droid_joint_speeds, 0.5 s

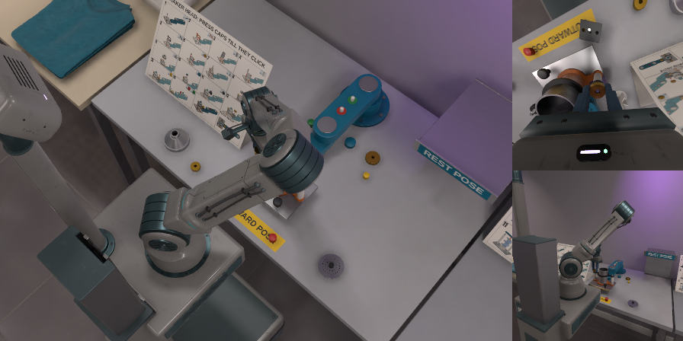R joints 53 44 73 134 -60 50 -100, 406 37 144, -1 0 -100, 30 95 0, 27. Torso joints 564. Base. Camera -160 -522 1555, 32 33 -89, 68 -73 -3

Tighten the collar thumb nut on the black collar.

[-0.09, -0.18, -0.17, 0.00, 0.17, -0.18, 0.79, 0.83, 0.000, 0.000, 0.000, 0.000]
